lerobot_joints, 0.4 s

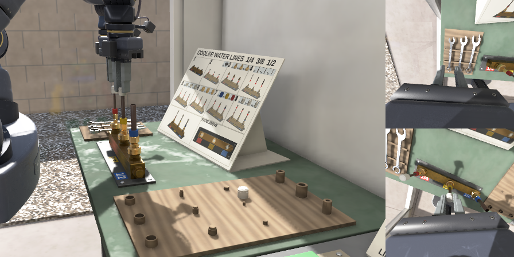R joints -41 54 14 82 -27 64 38, 381 156 971, 0 0 -100, 48 -88 0, 17. L joints 34 24 -1 89 -20 57 -25, 409 492 949, -1 0 -100, 0 -100 0, 24. Torso joints 530. Base. Camera 195 -843 1131, 34 91 -26, 94 -35 1
{"right_j1.pos": -40.5, "right_j2.pos": 53.7, "right_j3.pos": 14.2, "right_j4.pos": 81.9, "right_j5.pos": -26.6, "right_j6.pos": 64.2, "right_j7.pos": 37.6, "right_grip.pos": 16, "left_j1.pos": 34.0, "left_j2.pos": 23.8, "left_j3.pos": -0.7, "left_j4.pos": 89.4, "left_j5.pos": -19.5, "left_j6.pos": 56.8, "left_j7.pos": -25.5, "left_grip.pos": 22, "t1.pos": 530.2, "forward.pos": 0.0, "left.pos": 0.0, "turn_left.pos": 0.0}

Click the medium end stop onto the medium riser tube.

{"right_j1.pos": -40.3, "right_j2.pos": 54.9, "right_j3.pos": 13.6, "right_j4.pos": 82.9, "right_j5.pos": -27.1, "right_j6.pos": 61.9, "right_j7.pos": 38.0, "right_grip.pos": 10, "left_j1.pos": 34.0, "left_j2.pos": 23.8, "left_j3.pos": -0.7, "left_j4.pos": 89.4, "left_j5.pos": -19.5, "left_j6.pos": 56.8, "left_j7.pos": -25.5, "left_grip.pos": 22, "t1.pos": 530.2, "forward.pos": 0.0, "left.pos": -0.1, "turn_left.pos": 0.0}
